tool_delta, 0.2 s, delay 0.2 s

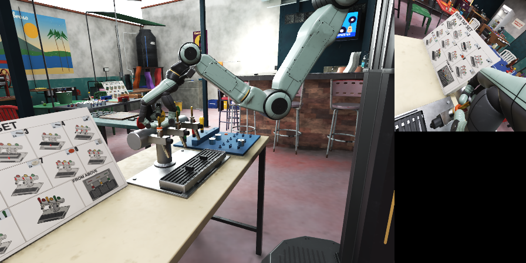R -135 179 745, 3 100 0, -99 3 -15, 4, tips 22 38 129, 25 70 131, 8 53 77, -13 51 69. Base. Camera 1149, -1 25 97, 100 4 0

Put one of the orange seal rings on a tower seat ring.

R500500500500500500501t500499500i500501500m500500500r500500500 B500500500
